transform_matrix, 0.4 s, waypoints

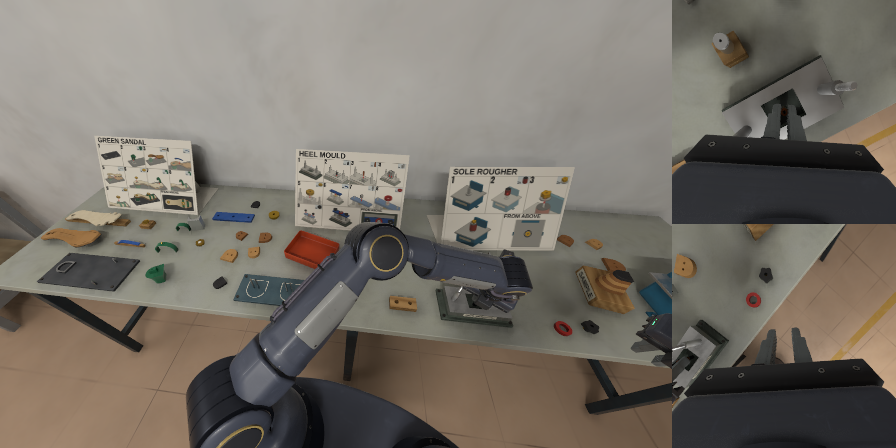R 395 -534 177, 28 -19 -94, -57 -82 0, 22. L 500 -268 62, 32 -13 -94, -38 -93 0, 9. Base. Camera 50 22 710, 67 22 -71, 30 -95 0
right matrix: 0.773 -0.568 0.283 0.395 -0.535 -0.823 -0.191 -0.534 0.341 -0.004 -0.940 0.177; gripper: 0.022
left matrix: 0.869 -0.379 0.318 0.500 -0.355 -0.925 -0.132 -0.268 0.344 0.002 -0.939 0.062; gripper: 0.009
base: 0.000 0.000 0.000

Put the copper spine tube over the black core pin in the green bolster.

left matrix: 0.869 -0.379 0.318 0.499 -0.355 -0.925 -0.132 -0.267 0.344 0.001 -0.939 0.061; gripper: 0.042
